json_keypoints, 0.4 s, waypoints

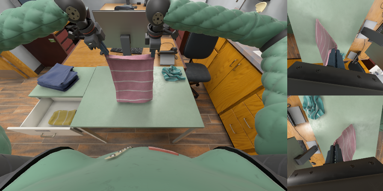R 633 -51 1207, 28 0 -96, -96 0 -28, 4. L 636 207 1219, 27 -22 -94, 96 -1 28, 3. Base. Head 0 54. Camera 136 2 1511, 58 0 -82, 0 -100 0
{"right": {"points": [600.2, -50.1, 1322.3, 644.8, -50.5, 1210.2, 621.8, -50.5, 1203.6]}, "left": {"points": [603.5, 232.4, 1332.0, 646.8, 206.4, 1222.6, 625.1, 206.6, 1216.3]}, "base": [0.0, 0.0, 0.000], "head": [-0.002, 0.949]}

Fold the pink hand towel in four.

{"right": {"points": [659.2, -51.2, 1296.4, 701.2, -51.0, 1183.5, 681.9, -50.9, 1178.1]}, "left": {"points": [661.9, 232.2, 1306.7, 703.3, 206.5, 1196.6, 684.0, 206.6, 1191.1]}, "base": [0.0, -0.2, 0.000]}
